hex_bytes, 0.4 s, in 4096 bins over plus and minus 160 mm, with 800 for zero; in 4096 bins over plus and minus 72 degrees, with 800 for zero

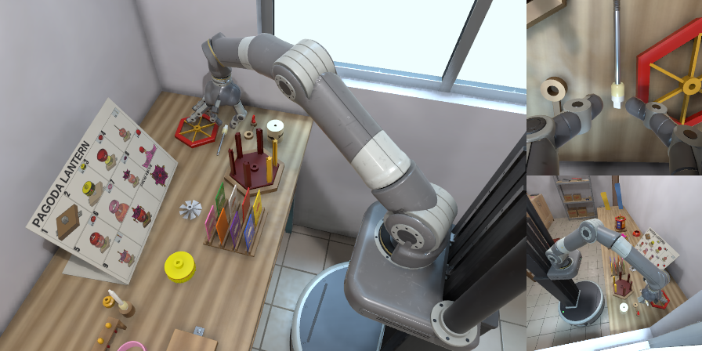R -150 917 931, -4 100 1, -97 -4 24, 25, tips 0 -25 176, 30 118 163, 0 23 178, -30 118 163. Base. Camera 970, -2 79 61, 100 2 0

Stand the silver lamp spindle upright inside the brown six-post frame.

82F8228BD80F807794D5E8008008008008237E78008008008008237E7800800800
